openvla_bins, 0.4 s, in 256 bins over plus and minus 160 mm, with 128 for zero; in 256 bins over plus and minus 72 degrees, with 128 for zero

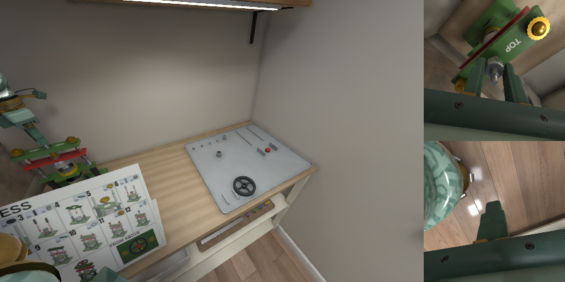R 306 814 516, 11 67 73, 91 -36 19, 0. L -607 -4 507, 0 79 62, 90 27 -35, 27. Base. Head 20 38. Camera 1425, 0 -79 -62

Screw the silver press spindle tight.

128 128 128 128 128 128 0 128 127 128 127 133 132 44 128 128 128 128 128
